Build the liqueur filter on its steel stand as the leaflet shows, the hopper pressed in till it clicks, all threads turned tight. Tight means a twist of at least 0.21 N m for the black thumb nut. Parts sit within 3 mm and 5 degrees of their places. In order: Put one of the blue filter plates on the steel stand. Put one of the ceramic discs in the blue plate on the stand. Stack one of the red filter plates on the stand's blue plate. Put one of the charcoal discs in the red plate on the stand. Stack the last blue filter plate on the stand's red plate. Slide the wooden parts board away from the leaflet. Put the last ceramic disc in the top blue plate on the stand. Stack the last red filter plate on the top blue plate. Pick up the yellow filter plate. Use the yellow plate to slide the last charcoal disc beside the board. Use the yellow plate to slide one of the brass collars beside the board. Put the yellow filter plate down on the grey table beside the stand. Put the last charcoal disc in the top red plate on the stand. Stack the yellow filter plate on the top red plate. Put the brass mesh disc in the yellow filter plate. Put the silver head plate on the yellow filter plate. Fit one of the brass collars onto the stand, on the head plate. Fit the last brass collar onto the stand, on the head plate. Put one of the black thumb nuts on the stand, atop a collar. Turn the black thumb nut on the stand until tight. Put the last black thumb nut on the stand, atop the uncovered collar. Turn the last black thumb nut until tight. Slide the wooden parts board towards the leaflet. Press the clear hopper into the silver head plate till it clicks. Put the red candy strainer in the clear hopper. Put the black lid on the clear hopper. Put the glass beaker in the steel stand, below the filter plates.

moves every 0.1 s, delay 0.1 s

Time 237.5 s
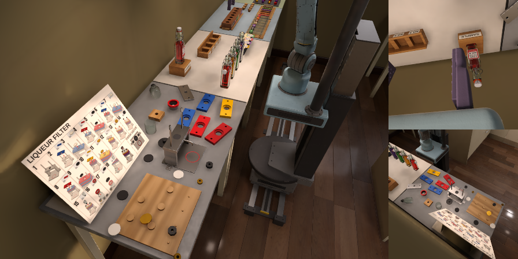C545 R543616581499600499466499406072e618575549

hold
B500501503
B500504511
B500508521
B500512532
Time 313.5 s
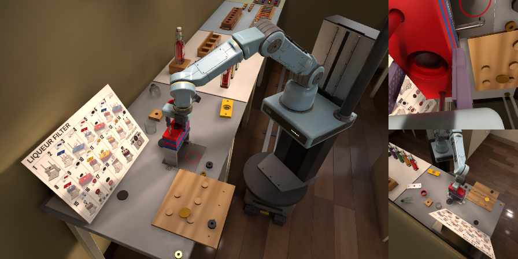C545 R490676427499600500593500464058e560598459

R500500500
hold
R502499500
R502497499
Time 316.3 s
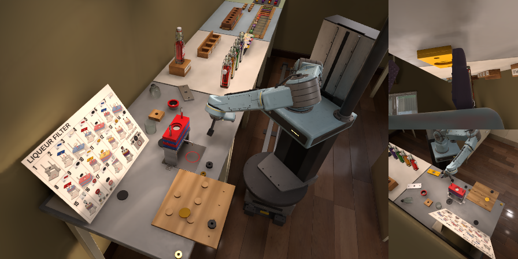C545 R528707477510583554401502516067e587624418

hold
hold
hold
Re495488507
Re490476515
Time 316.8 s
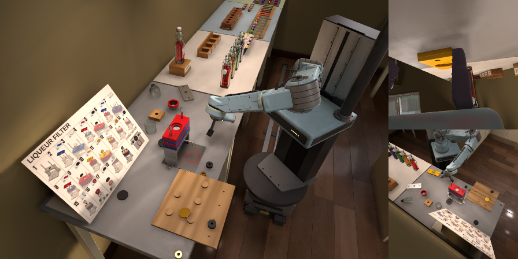C545 R528708478510583555402500518067e587625417

Re488471520
Re488474521
R500500500e488476521
Re487478522
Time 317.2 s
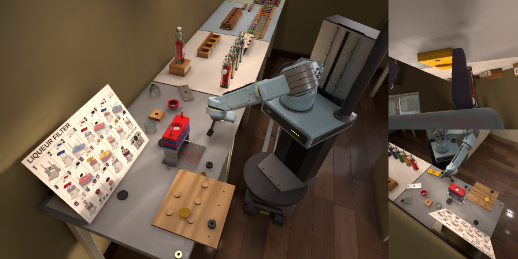C545 R528708478510583555402500518067e582615425

Re487479522
Re487482522
Re487483523
Re487485524
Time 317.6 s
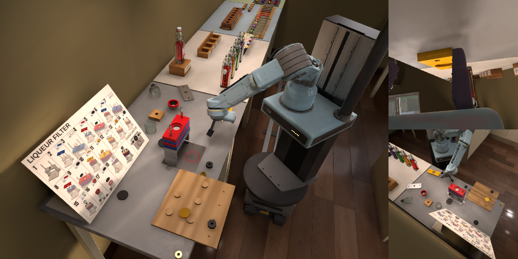C545 R528708478510583555402500518067e577606434

R500500500e487487524
Re486488524
R500501500e486489524
Re486491525
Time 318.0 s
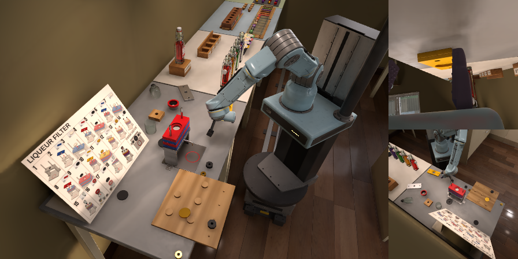C545 R528708478510583555402500518067e571599444

Re487492525
Re487493526
Re486494526
Re486495527
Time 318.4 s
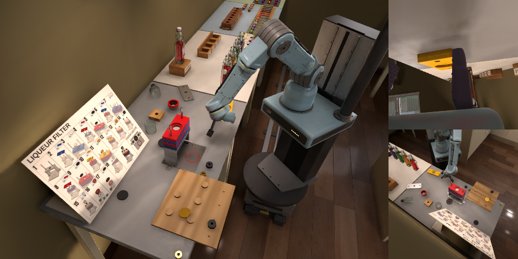C545 R528708478510583555402500518067e565596455

Re488497524
hold
hold
hold
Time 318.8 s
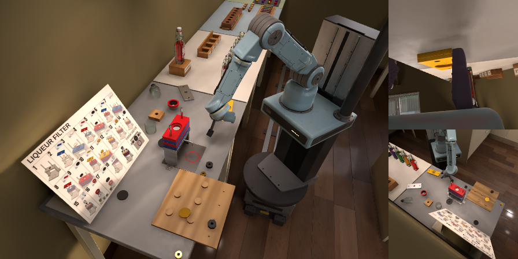C545 R528708478510583555402499518067e560594464

R502498506
R505496513
R509494524499500500500
R511495533499499500500
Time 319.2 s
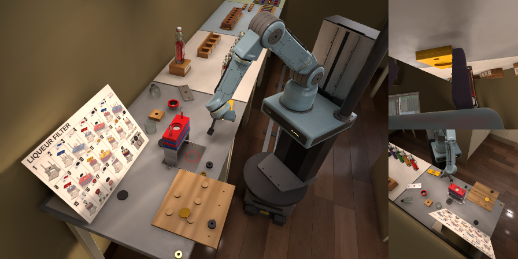C545 R529707479510583555402500518067e561593465

R510503532499499500500
R507513525
R503516513
R501512505e492508501
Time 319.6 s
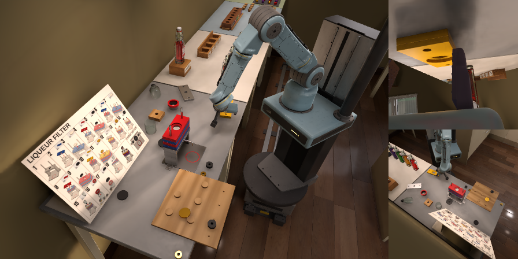C545 R533708493509584554401500517067e560591469

R501507500
hold
R500500499
R500499500499500500482
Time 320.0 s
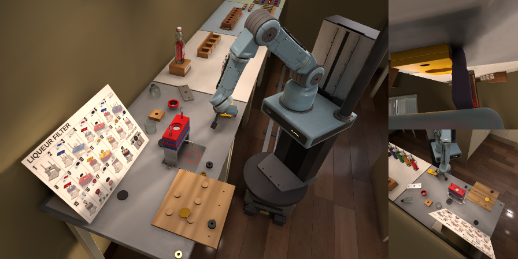C545 R533712494509583554401500517067e558593469

hold
R500500500
hold
hold
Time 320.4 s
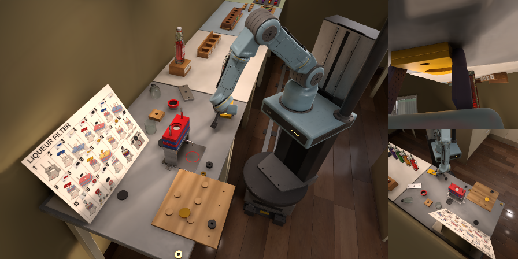C545 R533712494509584554401500517056e558593470

hold
R500499500500500500490
R500494500
R500488500
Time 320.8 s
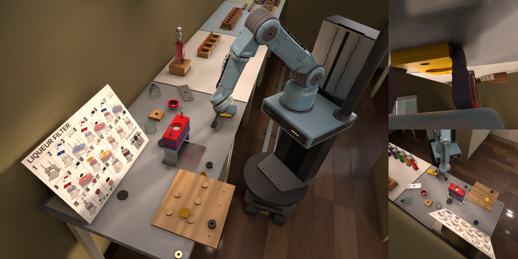C545 R533712494509584554401500517056e558593470

R500486500
R500487500501500500500
R500492500
R500497500
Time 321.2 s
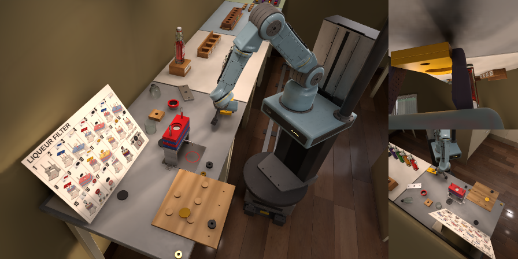C545 R533706494509584554401500517055e561589472

hold
hold
R500494493499493499500
R500489483498485497500
R501487470498475495500
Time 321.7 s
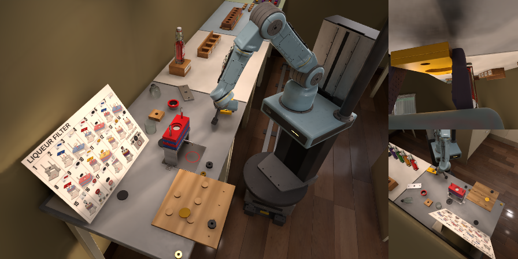C545 R533705493507584554401500513055e563588471

R502488460498467493500
R503488454499463492500e519489488
R504490454501464493500e518492487
R504492452503463494500e518495483
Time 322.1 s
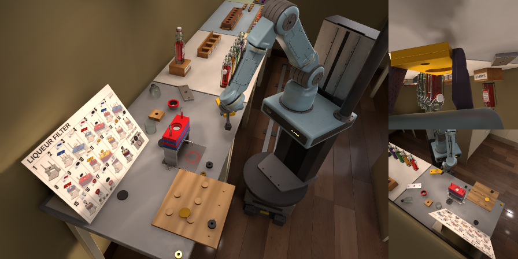C545 R534699477491585551406509469055e571583467

R505492452505463494500
R505492453506464494500
R504493453507465495500
R503493452509464496500
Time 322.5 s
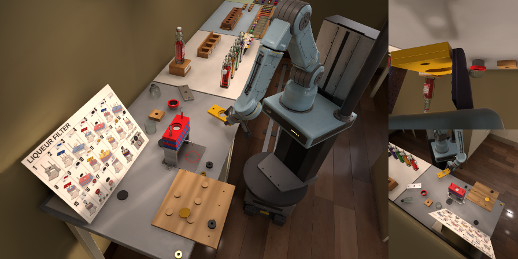C545 R537696457472584546438521424055e578581460

R501493451511464496500
R498493452513465497500
R494492452515465498500
R491491453516466499500
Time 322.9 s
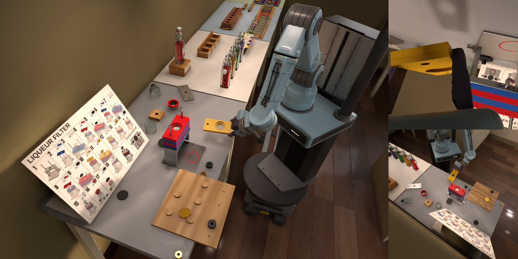C545 R537692436453579539486537408055e585583451

R486491455517468499500
R481491456519468500500
R477491458520468501500
R471490460521468501500
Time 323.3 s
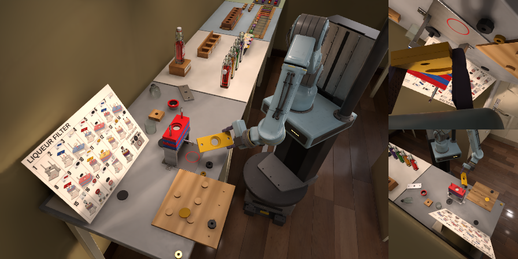C545 R533689418439572532526557422055e588587443

R466490463522470502500
R463491469523472504500
R460490471525472505500
R458491474526473505500
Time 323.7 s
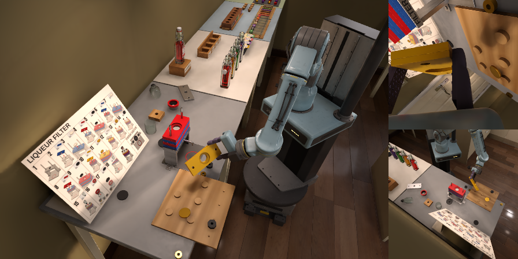C545 R521685401425562522552577462055e588594436

R456491476527474506500e488520490
R456492478528476507500e487522491
R455494480528477508500
R453495481529478509500
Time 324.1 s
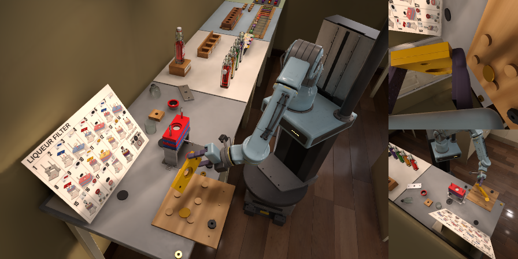C545 R501681388412547510548585523055e584603431

R453495483530479510500
R454496485530481511500
R452496486531482512500
R451497487532483513500
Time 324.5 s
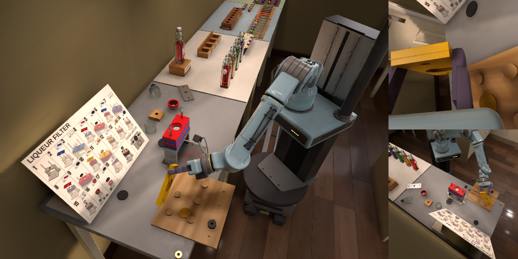C545 R484679380406533500525572565055e578616426

R453498488531485514500
R454499489531487514500
R454499490530489515500
R463499494524491513500
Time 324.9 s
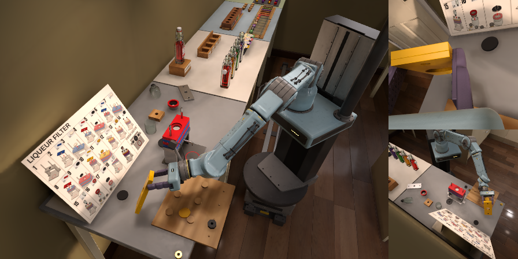C545 R461678373402514488492529595055e569635425

R474500496517494509500
R485499498510497505500
hold
hold
